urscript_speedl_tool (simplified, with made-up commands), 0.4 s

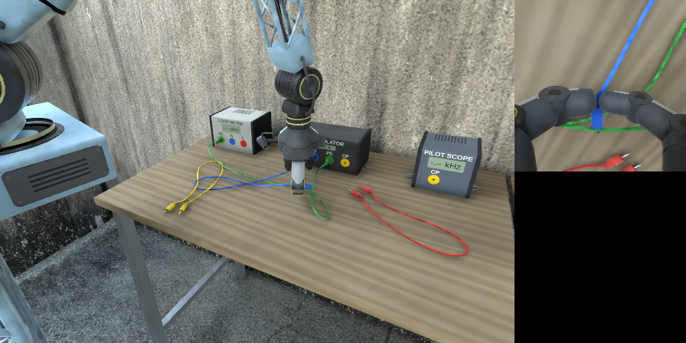R 88 442 750, 1 100 4, 13 -5 99, 1, tips 0 -16 157, 30 108 171, 0 9 160, -30 111 168. Camera 489, -2 46 89, 100 5 0

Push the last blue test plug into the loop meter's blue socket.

speedl(in_tool([0.000, 0.000, -0.003, 0.00, 0.00, 0.00]), a=5)
rq_move(255)
set_thumb([0.000, 0.000, 0.000])
set_index([0.000, 0.003, -0.003])
set_middle([0.000, 0.000, 0.000])
set_ring([0.000, -0.009, 0.006])
